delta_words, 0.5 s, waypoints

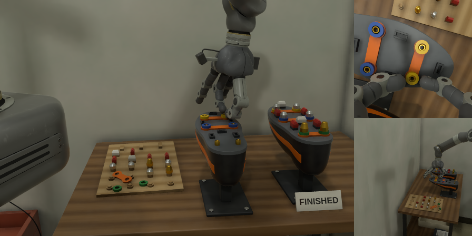R 116 266 869, -15 99 -1, -28 -4 96, 22, tips 0 -24 158, 30 116 164, 0 21 160, -30 115 164. Base. Camera 427, -1 30 95, 100 3 0

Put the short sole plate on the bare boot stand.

R left 12 up 26 near 3 ccw 4 open 43t500478514i500508493m500525517r500509493 B500500500
